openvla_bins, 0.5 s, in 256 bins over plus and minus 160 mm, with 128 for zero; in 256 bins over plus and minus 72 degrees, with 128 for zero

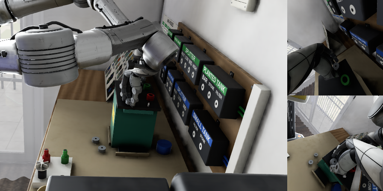R -46 14 946, -15 90 40, -46 -42 78, 28, tips 15 29 134, 25 73 135, 7 72 135, -11 43 71. L -7 -62 1129, -14 90 40, 14 42 -90, 28, tips 15 -29 134, 25 -73 135, 7 -72 135, -11 -44 71. Base. Camera 623, 14 -90 -40

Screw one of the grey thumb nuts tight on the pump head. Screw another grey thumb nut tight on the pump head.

129 128 128 122 165 144 12 129 141 124 128 122 127 128 122 126 128 128 126 128 128 128 123 164 144 14 129 115 124 127 133 126 128 134 126 128 128 126 128 128 128
